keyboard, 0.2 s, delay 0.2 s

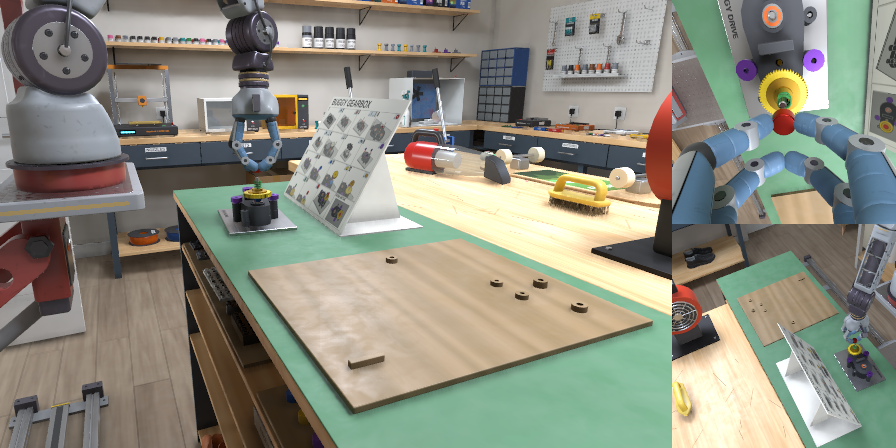R -160 151 984, 1 99 -10, 97 1 22, 15, tips 18 -15 146, 18 16 147, -18 6 144, -18 -6 144. Base. Camera 289, 0 27 96, 100 0 0

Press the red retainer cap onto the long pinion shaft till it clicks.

> x14 thumb 0 -4 2 index 0 5 2 middle 0 5 2 ring 0 -5 2
